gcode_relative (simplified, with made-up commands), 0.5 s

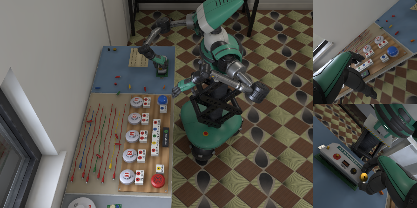R 412 -52 70, 0 0 -100, -100 9 0, 31, tips 15 24 124, 24 70 126, 6 70 125, -10 40 65, -21 39 59. L 359 375 245, 0 0 -100, -97 26 0, 96, tips 15 12 123, 21 -106 124, 4 -106 125, -13 -107 122, -28 -104 102. Base. Camera 708 1504 1563, -10 -63 -77, -98 20 -4

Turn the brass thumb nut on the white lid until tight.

T1 G91 G1 X0.0 Y0.0 Z0.0 A-0.3 B0.2 C-0.8 S4.3
T1 M100 (thumb) 0.2 11.9 0.0
T1 M100 (index) 0.0 -10.8 0.0
T1 M100 (middle) 0.0 -10.8 -0.4
